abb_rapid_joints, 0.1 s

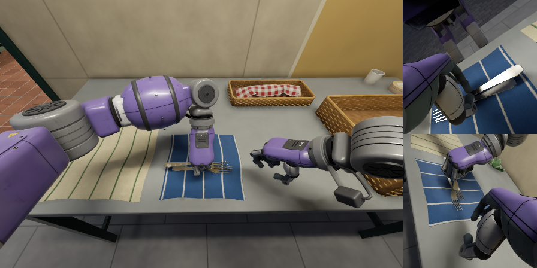R joints 107 81 -93 142 63 -47 22, 372 -175 88, 0 0 -100, 70 71 0, 17, tips 17 24 107, 17 70 108, 6 43 74, -10 40 66. L joints 102 17 -84 84 101 -99 -108, 425 12 35, 12 1 -99, 99 5 12, 0, tips 17 -36 106, 19 -53 108, 7 -45 64, -10 -42 58. Torso joints 384. Base. Head 0 49. Camera 179 0 460, 66 0 -75, 0 -100 0
T_ROB_R: MoveAbsJ [107.5,81.1,-92.8,141.9,63.3,-47.4,22.3], vmax, fine, tool0;
T_ROB_R: g_MoveTo 16.8;
T_ROB_R: Set_thumb [17.1,24.5,106.6];
T_ROB_R: Set_index [17.1,69.5,107.8];
T_ROB_R: Set_middle [6.5,43.2,74.0];
T_ROB_R: Set_ring [-10.1,40.5,66.1];
T_ROB_L: MoveAbsJ [101.9,16.7,-83.9,84.4,101.4,-99.3,-108.1], vmax, fine, tool0;
T_ROB_L: g_MoveTo 0.0;
T_ROB_L: Set_thumb [17.4,-36.0,106.4];
T_ROB_L: Set_index [18.9,-53.5,108.0];
T_ROB_L: Set_middle [6.7,-44.6,64.4];
T_ROB_L: Set_ring [-10.0,-42.2,57.6];
Set_torso [384.0];
Set_base [0.0,0.0,0.0];
Set_head [0.0,48.7];

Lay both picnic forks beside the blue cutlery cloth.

T_ROB_R: MoveAbsJ [107.4,81.1,-92.8,141.9,63.3,-47.3,22.3], vmax, fine, tool0;
T_ROB_R: g_MoveTo 17.2;
T_ROB_R: Set_thumb [17.0,24.3,106.0];
T_ROB_R: Set_index [17.0,69.6,107.8];
T_ROB_R: Set_middle [6.5,43.1,73.6];
T_ROB_R: Set_ring [-10.1,40.3,65.8];
T_ROB_L: MoveAbsJ [101.0,14.6,-84.3,82.7,100.3,-98.3,-108.0], vmax, fine, tool0;
T_ROB_L: Set_thumb [17.9,-40.7,103.7];
T_ROB_L: Set_index [19.1,-50.9,107.0];
T_ROB_L: Set_middle [6.6,-44.1,64.9];
T_ROB_L: Set_ring [-10.0,-41.8,57.8];
Set_base [0.1,-0.1,0.0];
